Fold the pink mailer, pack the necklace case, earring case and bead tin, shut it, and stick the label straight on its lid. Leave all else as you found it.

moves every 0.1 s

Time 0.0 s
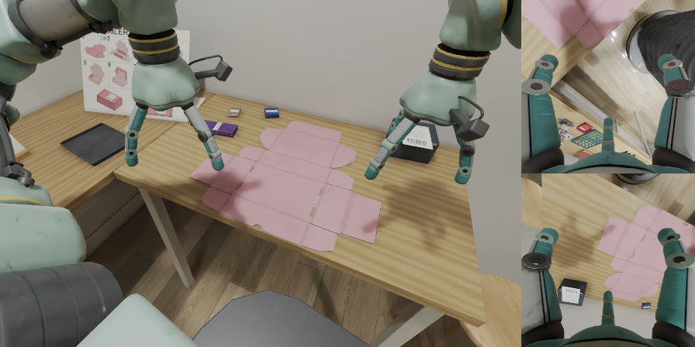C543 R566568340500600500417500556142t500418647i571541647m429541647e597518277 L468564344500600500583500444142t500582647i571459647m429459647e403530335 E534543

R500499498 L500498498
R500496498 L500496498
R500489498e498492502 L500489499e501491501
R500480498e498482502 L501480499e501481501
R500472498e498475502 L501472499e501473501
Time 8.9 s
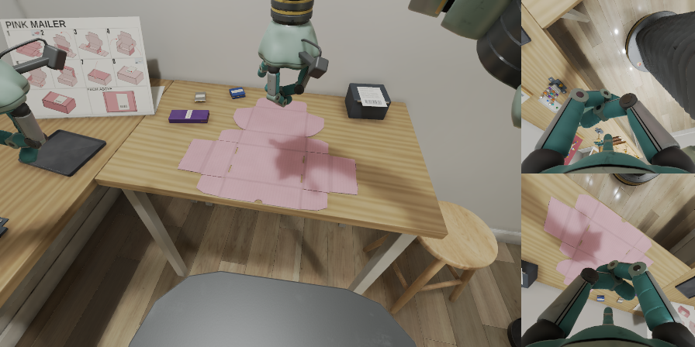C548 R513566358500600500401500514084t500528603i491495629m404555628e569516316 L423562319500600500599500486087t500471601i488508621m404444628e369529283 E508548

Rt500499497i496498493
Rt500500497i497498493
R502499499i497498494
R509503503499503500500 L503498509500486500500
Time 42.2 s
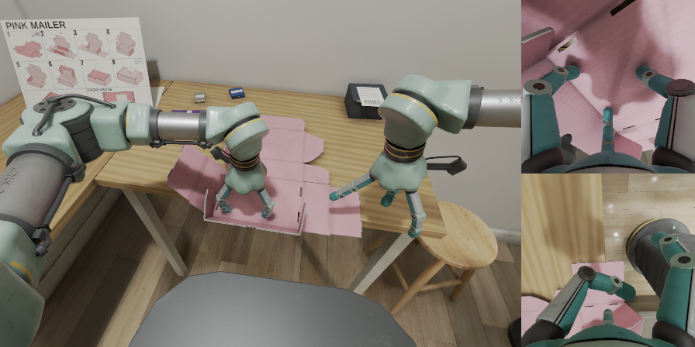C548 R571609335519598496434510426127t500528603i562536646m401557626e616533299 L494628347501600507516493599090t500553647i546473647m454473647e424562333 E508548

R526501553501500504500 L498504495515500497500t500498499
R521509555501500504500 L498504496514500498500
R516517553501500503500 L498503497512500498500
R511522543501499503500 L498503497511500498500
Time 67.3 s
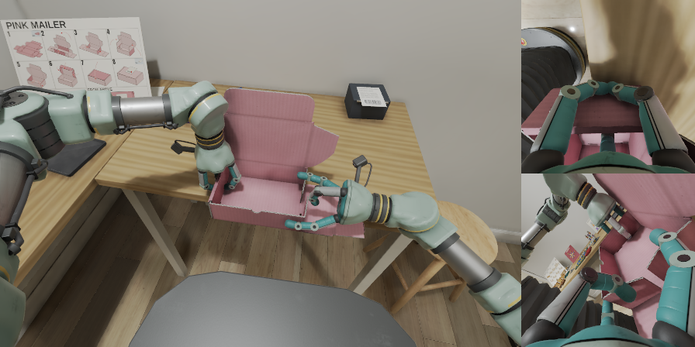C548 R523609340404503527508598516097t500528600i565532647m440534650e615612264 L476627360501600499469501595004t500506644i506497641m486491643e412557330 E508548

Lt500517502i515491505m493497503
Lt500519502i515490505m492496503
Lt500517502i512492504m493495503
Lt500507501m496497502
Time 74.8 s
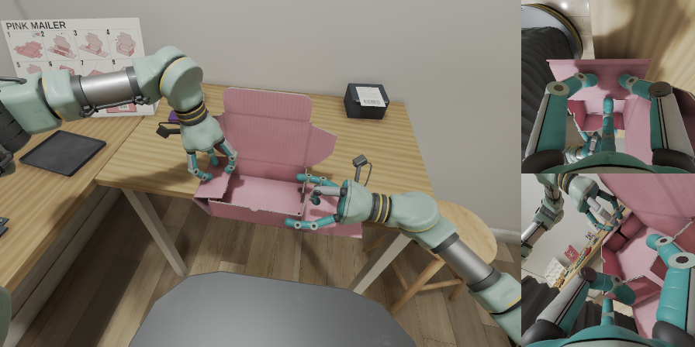C548 R523608340404503527508598517090t500526597i557533647m442533650e615612264 L475610360518598499467507594038t500527648i523488647m476487647e404551326 E508548

Rt500501502i511519494 Li509497504m500499500
R501503501 Li508497503
Rt500501502i510515494 Lt500502500
Rt500500501i510514495 Lt500501499i508495502
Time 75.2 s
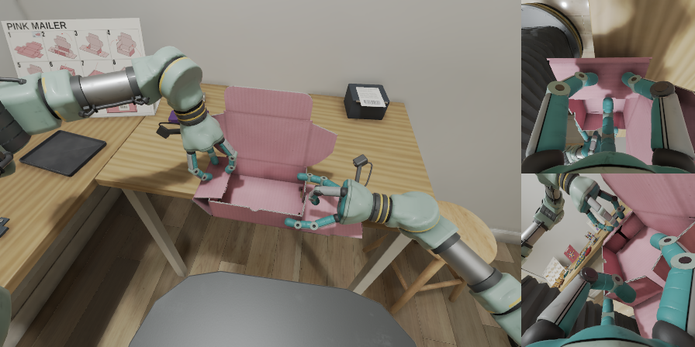C548 R523608340404503527508598518094t500527599i561537646m442534650e615612264 L475610360519598499468507594042t500532649i524489648m476486647e404551326 E508548

Rt500499498i509513496 Lt500500499i508494502
Ri506512497 Lt500498499i508494502
Lt500497499
Ri502512497 L500502498t500497499
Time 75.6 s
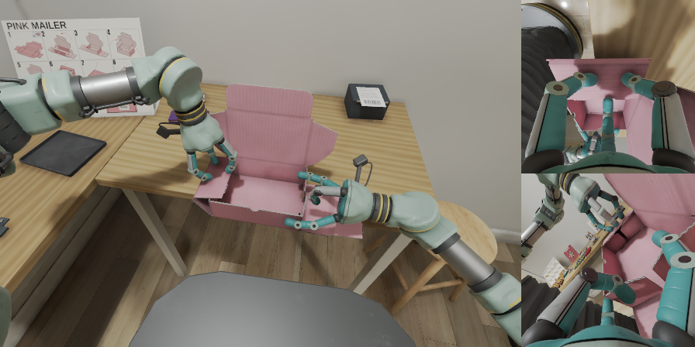C548 R523608340404503527508598518096t500527598i565536646m442533650e615612264 L475610360519598499468507594041t500531648i524488647m476486647e404551326 E508548

Ri500513498 L498492497t500497500i507494503
Ri499513498 L496482496500500498500t500498500
L489478497499500493500i505494502
L481481498497500486500t500499499i498500499
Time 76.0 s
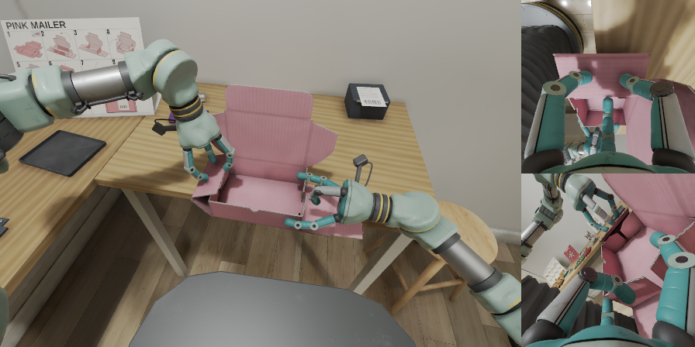C548 R523608340404503527508598518095t500527598i562535647m441533650e615612263 L475607359520598499468508594045t500528647i530482649m476486647e401550324 E508548

L470492500494501478500i494504497
L464501502493501472500
Rt500501502i501500499 L461511503493501469500
Rt500501503i502501498 L463518504494500470500i498502499
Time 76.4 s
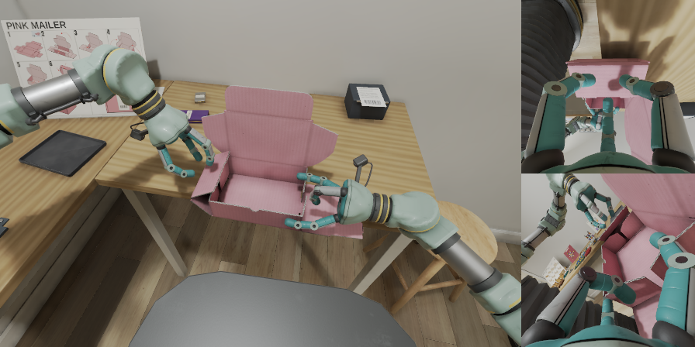C548 R523608340404503527508598518094t500527598i562535648m441533650e615612264 L464605359548587491474524594040t500527646i525485647m476486647e388557313 E508548

Rt500501501i504502497 L468526504494500473500i499501500
Rt500499498i504508497 L473532504495500476500
Ri504513496 L477536503496500479500
Rt500499498i503517497 L481535503497500482500
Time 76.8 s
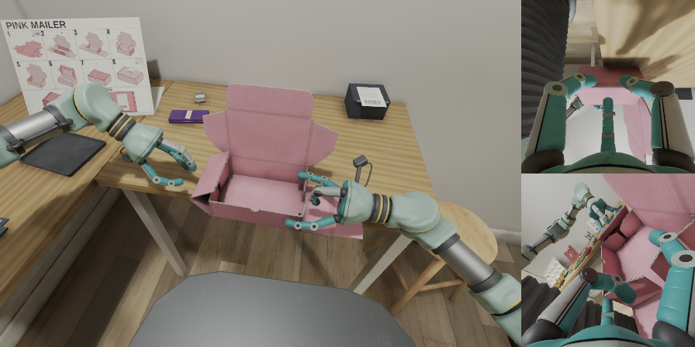C548 R523608340404503527508598517094t500527598i564532646m441533650e615612263 L454615360572568486483537591039t500527646i524486647m476486647e382567305 E508548

L489524501498500488500
hold
L500502499
hold
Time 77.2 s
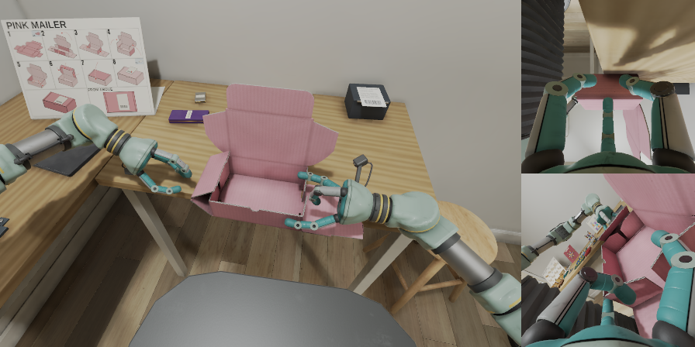C548 R523608340404503527508598518096t500527597i565535646m441534650e615612264 L452621361579559485488540591039t500527646i524486647m476486647e383572305 E508548

hold
hold
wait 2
L500498500
hold
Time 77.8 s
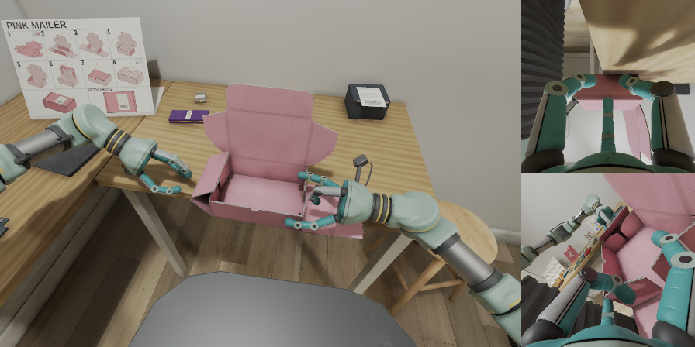C548 R523608340404503527508598518096t500526597i565535646m441534650e615612264 L452621361579559485488540591039t500527646i524486647m476486647e383572305 E508548

hold
L500499499
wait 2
L507498498
L518496498
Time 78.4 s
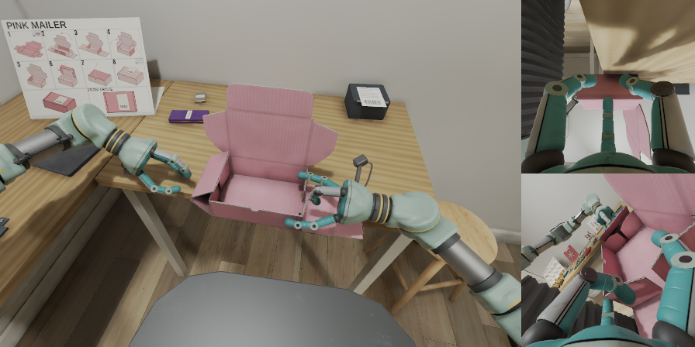C548 R523608340404503527508598518096t500527597i564535646m441534650e615612264 L451621361579559485487540591039t500527646i524486647m476486647e383572305 E508548

L527494496500500498500
L530491496499501495500
L530489494499500495500
L530488494
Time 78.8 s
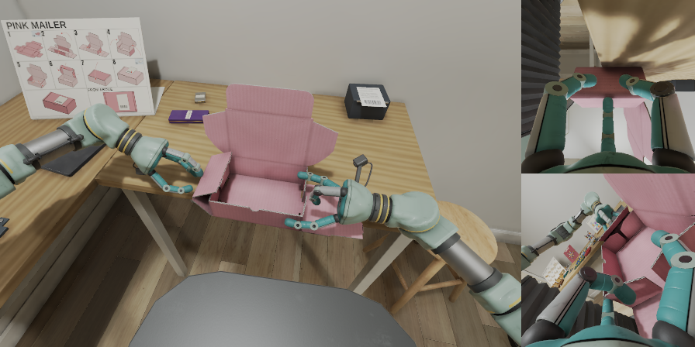C548 R523608340404503527508598518096t500527597i564535646m441533650e615612264 L461619360581556484490541591039t500527646i524486647m476486647e385574306 E508548

L529488493500500499500
L529489494500500501500m500501499
R501506500 L523491495
R501509498
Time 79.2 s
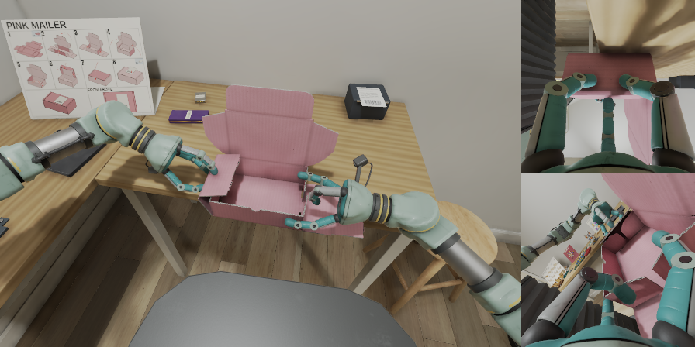C548 R523608340404503527508598518096t500526597i564536646m442533650e615612264 L470615358581556484489541590039t500527646i524487647m477487646e386574308 E508548

R500510497t500500499i497501501
Ri496502501
Ri492505502
Ri491510501 L501499499
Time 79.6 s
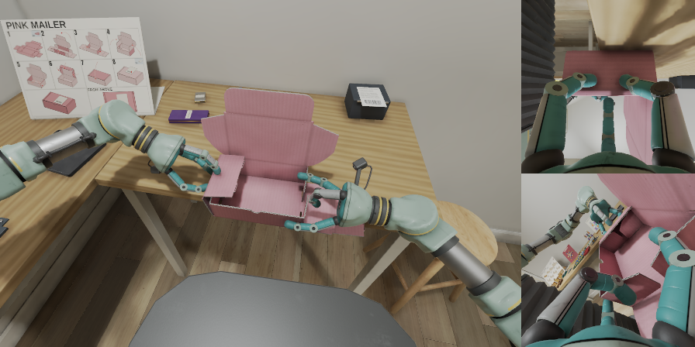C548 R523610339404503527509598518094t500526596i565530647m442533650e615613262 L471615358581556484489541590039t500527646i524487647m477487646e386574307 E508548

Rt500500501i493511500 Lm500499501
Ri496513499m499501499 Li499500500
R500504498t500500502i498514498m494504496
Rt500501502i501515497m495505496 Lt500500501
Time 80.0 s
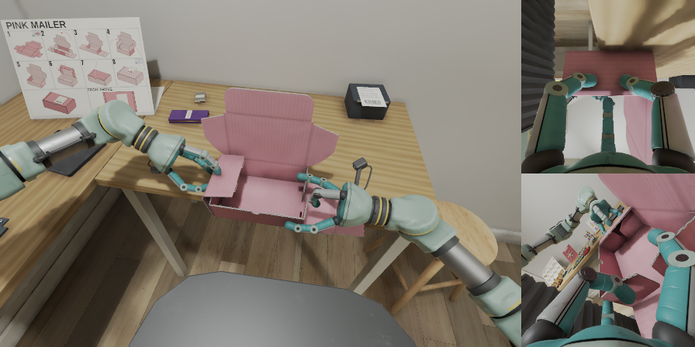C548 R523610339404503527509598518096t500527598i564531647m439535648e615613262 L471615358581556484489541590039t500527646i524487647m476486647e386574307 E508548

Ri502516496m495505496
Rt500501501i503517495m501500498
Rt500501502i504517496m505496500
Rt500500501m507495501
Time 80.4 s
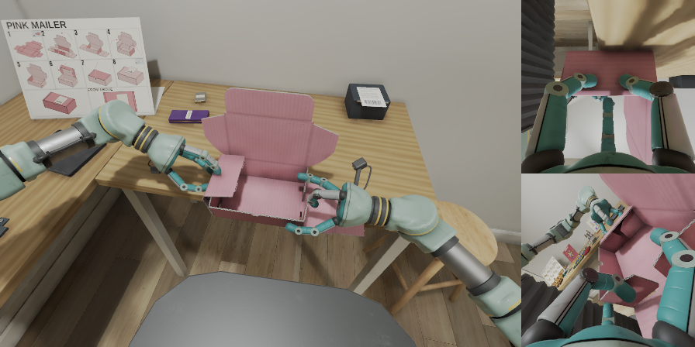C548 R522609339404503527509598519099t500528600i566532646m439536646e615613263 L471615358581556484489541590039t500527647i524487647m476486647e386574308 E508548

Rt500499498i503516497m508495501
Ri501515498m510493501
Rt500499498i499514499m512492501 Lt500500499
Ri497513499m512492500
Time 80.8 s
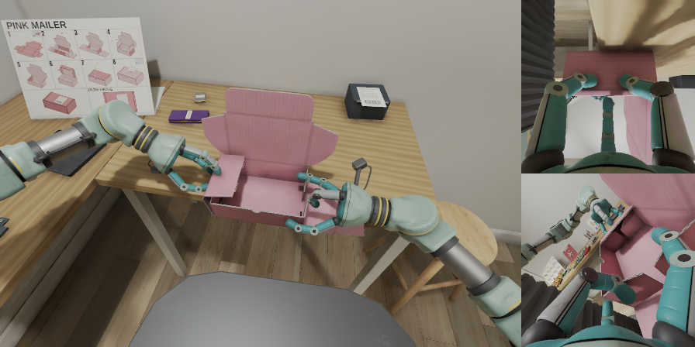C548 R522610339404503527509598519092t500527597i567533647m447529647e615613263 L471615358581556484489541590039t500527647i524487647m476486647e386574308 E508548

Ri496512499
Ri495512499m505499500
Ri494512499m499504501
hold
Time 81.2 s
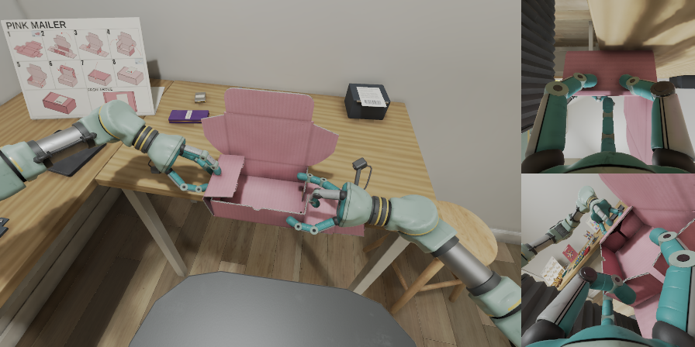C548 R523610339404503527509598519088t500527597i566532647m450528647e615613263 L471615358581556484489541590039t500527646i524487647m476486647e386574308 E508548

Rt500501501i497505500m498501500
Ri496510499m496501499
Rt500501502i496513499m495501499
Rt500501502i497513498m496502499 Li500499500
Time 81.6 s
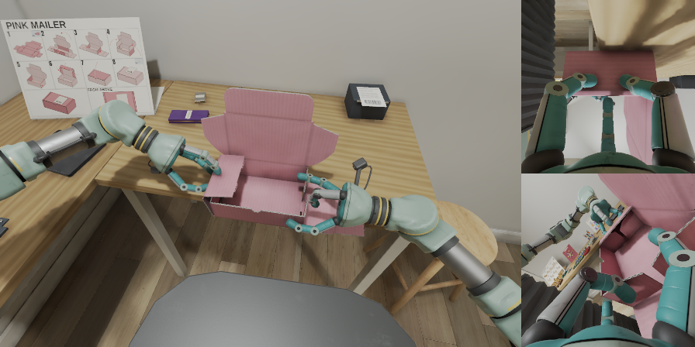C548 R523610339404503527509598519092t500528599i564530647m444530646e615613262 L471615358581556484489541590039t500527646i524487647m476486647e386574308 E508548

Rt500500501i499514498m499501500
Rt500499498i500515497m503501500
Ri501516497m506500501
Rt500499498i502516498m510499502
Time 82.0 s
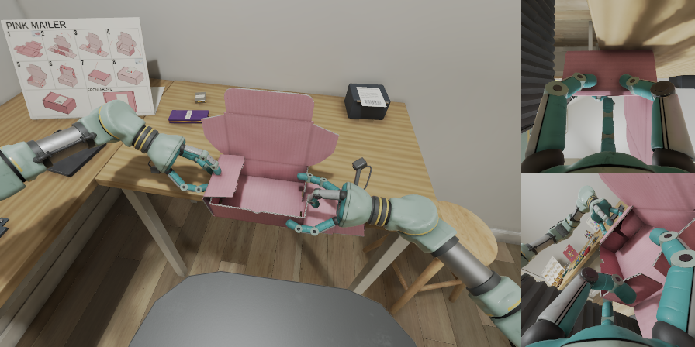C548 R522610339404503527509598519093t500527598i566531646m444531646e615613263 L471615358581556484489541590039t500527646i524486647m476486647e386574308 E508548

Rm512497502
Rm511496502
Ri498514498m508495500
Ri497513498m502496499 Li499499500
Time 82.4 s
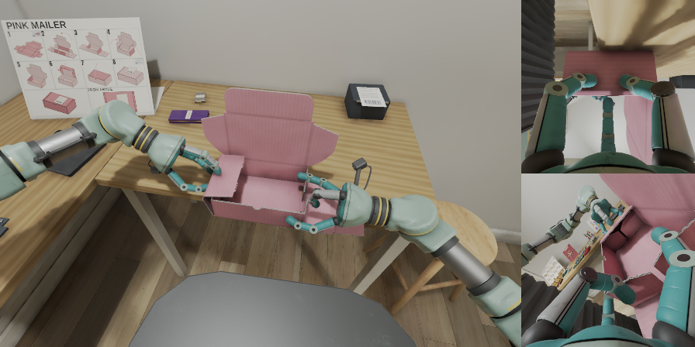C548 R522610339404503527509598519088t500527597i567532647m453528648e615613263 L471615358581556484489541590039t500527646i524486647m476486647e386574308 E508548

Rt500500501i495512498m496497498
hold
Rt500501502i496507500m494505500 Li499500500
Ri495512500m493508500
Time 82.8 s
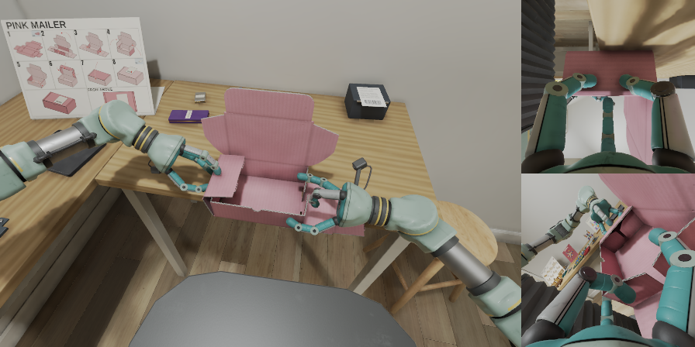C548 R523610339404503527509598519089t500527598i565531646m447527646e615613262 L471615358581556484489541590039t500527646i524486647m476486647e386574308 E508548

Rt500501502i496513500m495510500
Ri497514500m497508500
Rt500499498i498514499m503503500
Ri499514498m508496500
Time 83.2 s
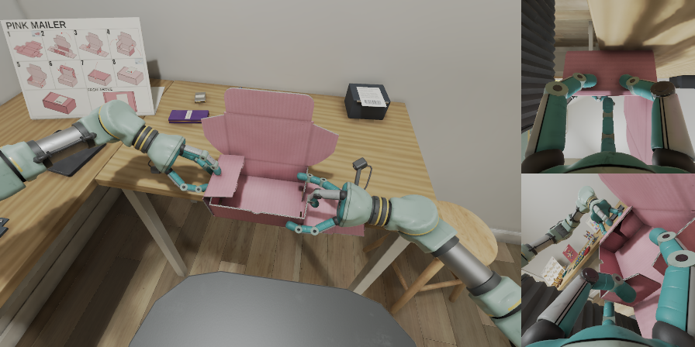C548 R523610339404503527509598519096t500527599i565532647m443536647e615613262 L471615358581556484489541590039t500527646i524486647m476486647e386574308 E508548

Ri499514497m509491501
Rt500500499m509487501 L504499499500500501500
Ri499514496m510484500 L509500498501499503500
Rm509487499 L513501498501498505500
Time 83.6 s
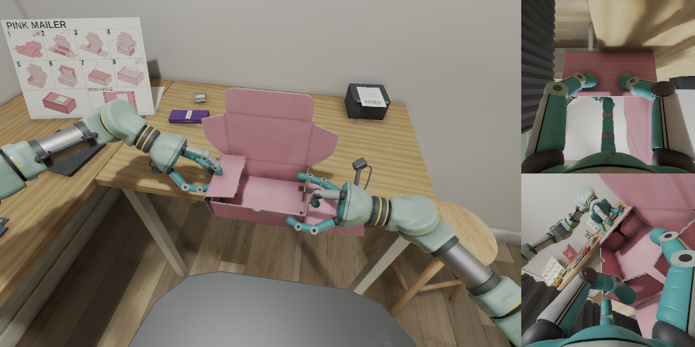C548 R523610339404503527509598519088t500527597i566532646m449525647e615613263 L472615358581557484489541590039t500527646i524486647m476486647e387574308 E508548

Rm506494499 L511502498501498506500
Rt500500501i498514498m501505500 L508502498501499506500
hold
L504501499m500501499
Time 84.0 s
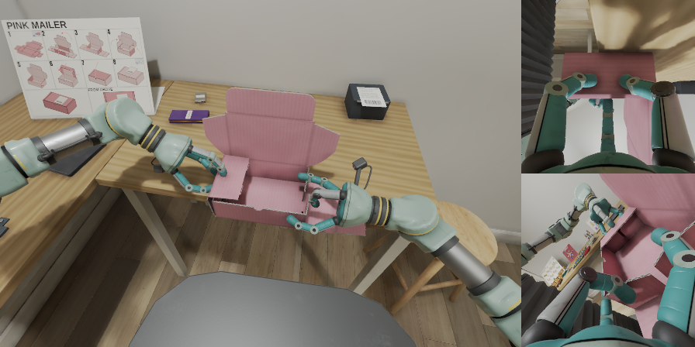C548 R523609339404503527509598519087t500527598i566532645m451524647e615613263 L474616357577563486485539591040t500527646i524487646m476485647e387572309 E508548

Li498499500
Lm501502499
Lt500500501m501502500
hold
R502507499
R502508499 L505500498501500504500
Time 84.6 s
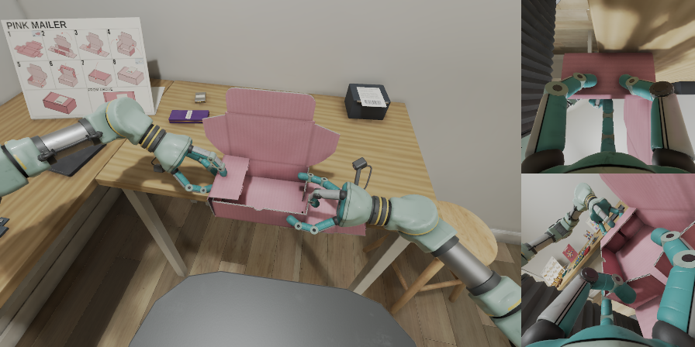C548 R523609339404503527509598519088t500527598i566532645m451524647e615613263 L474616358577563486484539591040t500527647i524487647m475485647e388572309 E508548

L508500497502500513500m502503499
L510500497504500521500
R501507500 L511499497505500527500m502503500
L510498498505499527500
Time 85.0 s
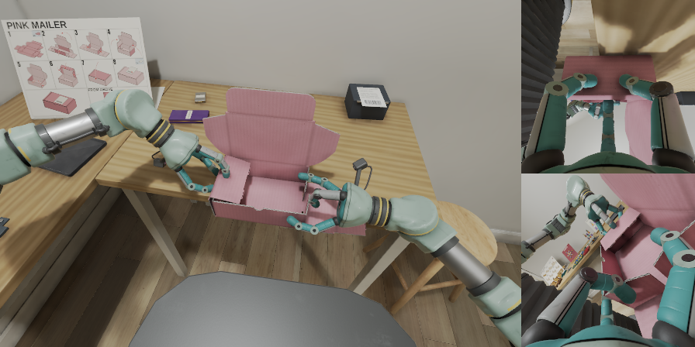C548 R523610339404503527509598520087t500527598i566531645m451524647e615613263 L476616357563577489478532592039t500527647i523487646m476487646e390567313 E508548

L508497498504499524500i498498501
L505497499503499517500t500500499m502501500
L503498499502500510500
Lm501500500
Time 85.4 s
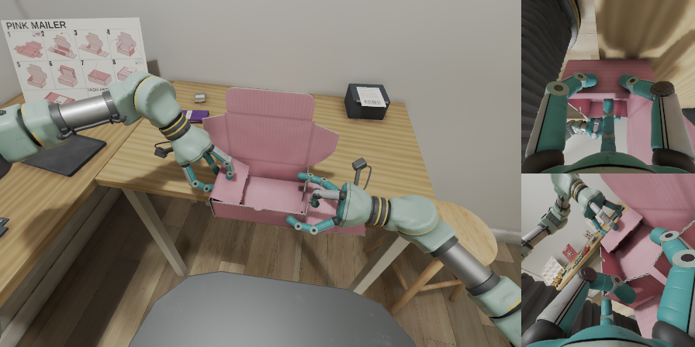C548 R522610339404503527509598520087t500527598i566531645m451524647e615613263 L476615357544590493471522593039t500528647i524487648m477487646e395560319 E508548

Li497498499
hold
Lt500499500
L503501498500500504500
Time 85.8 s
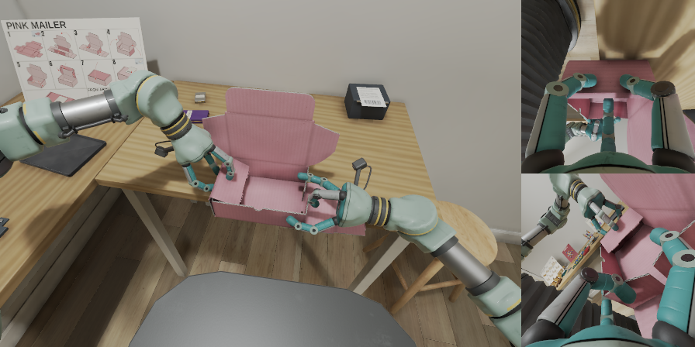C548 R522610339404503527509598520087t500527598i566531645m451524647e615613263 L476615357543590493470521593039t500528646i524486647m477487646e395560319 E508548

L505503498502500513500i497498499m500499500
L507506498503500520500
L507511501504500523500
L505516503504500521500
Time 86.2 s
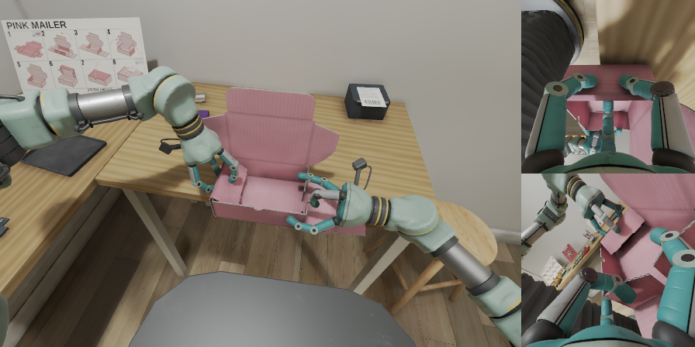C548 R523610339404503527509598520087t500527598i566531645m451525647e615613263 L477617357526596495468513594039t500527646i523486646m476486646e402556324 E508548

L503520505503499518500m501500501
L502521506503499515500
L501520506503500513500i499500500
L500515504502500510500
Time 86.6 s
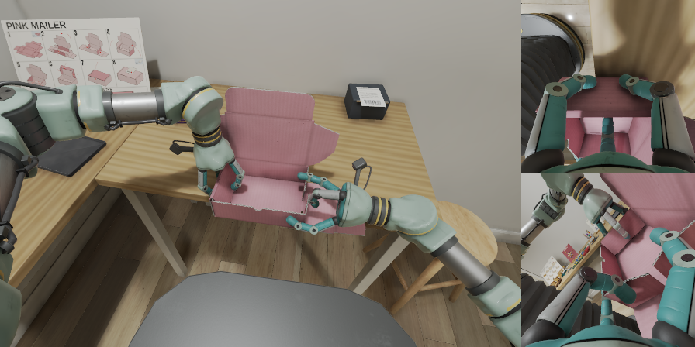C548 R522610339404503527509598520087t500527598i566531645m450525647e614613263 L478625359507600499466504594039t500527646i522485646m476485648e411554329 E508548

L499508502m502502499
Li501501500
L499500500
Le502496501
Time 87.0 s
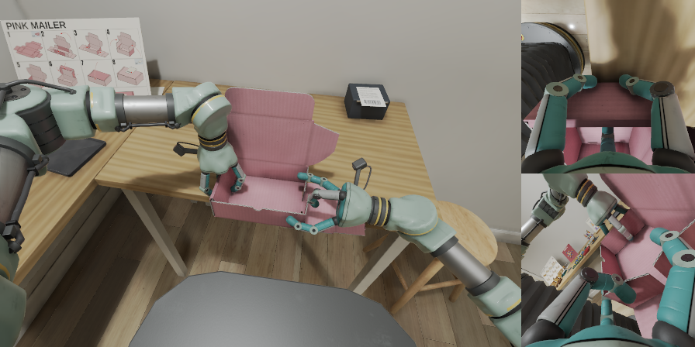C548 R522610339404503527509598520087t500527598i566531645m450525647e614613263 L477627359502600500465501594039t500527646i523486646m476486647e414554330 E508548

Lm502502499
Li501500500
hold
Lt500496500i496503500m501501499
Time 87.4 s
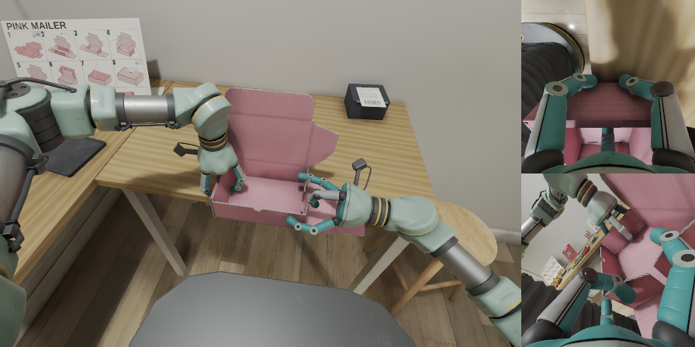C548 R522610339404503527509598520088t500527598i566531645m450525647e614613263 L477627359502600500465501594039t500527646i523486646m477486647e414554331 E508548

Li496503500m500501500
Lt500496500
Lt500496500i496502500m500501500
Lt500496500i496502500
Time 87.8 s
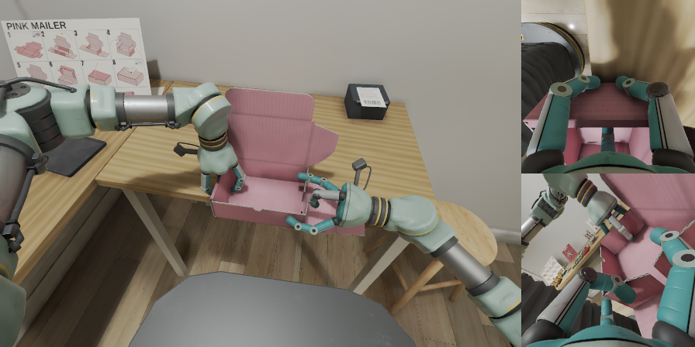C548 R522610339404503527509598520088t500527598i566531645m450525647e614613263 L477627359502600500465501594032t500521646i518489647m476485647e414553331 E508548

Lt500496500i496502500
Lt500495500i496502500
Lt500495500i499500500
Lt500495500
Lt500494500i501500500
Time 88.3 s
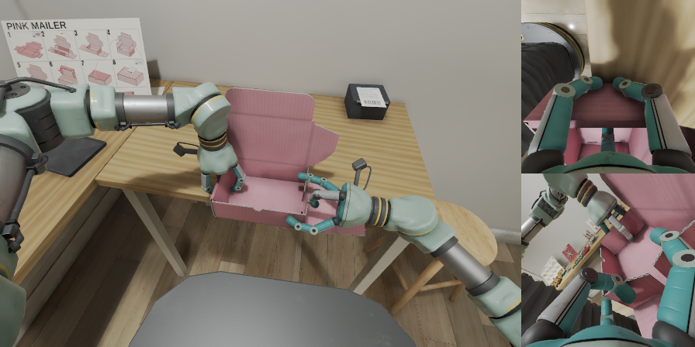C548 R522610339404503527509598520087t500527598i566531645m450525647e614613263 L477627359502600500465501594028t500517647i516491647m475485647e414553331 E508548

Lt500493500
Lt500492499
Lt500491498
Lt500490498
